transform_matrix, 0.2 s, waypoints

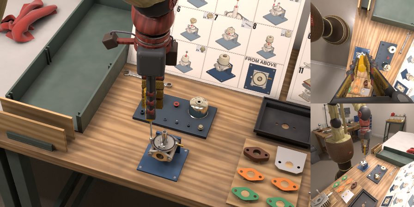R 549 -144 170, 0 0 -100, 99 17 0, 21. Base. Camera -183 -324 947, 68 16 -71, 25 -97 2
matrix: -0.167 0.986 -0.001 0.549 0.986 0.167 -0.004 -0.144 -0.004 -0.002 -1.000 0.170; gripper: 0.021
base: 0.000 0.000 0.000

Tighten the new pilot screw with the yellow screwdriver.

matrix: -0.037 0.999 -0.003 0.549 0.999 0.037 -0.004 -0.145 -0.004 -0.003 -1.000 0.169; gripper: 0.012
